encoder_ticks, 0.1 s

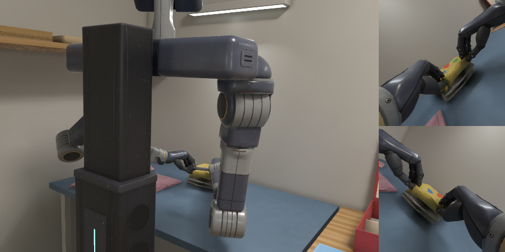R joints -52 12 15 81 -20 -17 21, 523 138 68, 51 37 -77, 69 36 63, 0, tips 20 45 122, 21 61 127, 4 56 126, -13 50 122, -28 53 110. L joints 96 48 -111 91 -49 17 91, 513 260 69, 54 -29 -79, -70 36 -61, 0, tips 18 -47 123, 21 -62 127, 4 -55 125, -12 -51 122, -28 -52 110. Torso joints 580. Base. Camera -581 -561 484, 78 60 -16, 61 -79 4
1460,2189,2220,2966,1823,1854,2292,0,20,45,122,21,61,127,4,56,126,-13,50,122,-28,53,110,3135,2596,788,3088,1486,2244,3084,0,18,-47,123,21,-62,127,4,-55,125,-12,-51,122,-28,-52,110,580,0,0,2048

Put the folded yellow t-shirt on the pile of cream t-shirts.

1463,2190,2218,2968,1828,1852,2287,0,16,38,122,21,59,124,4,61,125,-13,62,123,-28,63,110,3131,2601,789,3089,1487,2241,3088,0,16,-37,123,20,-60,125,4,-62,125,-13,-60,122,-28,-62,110,580,0,0,2048
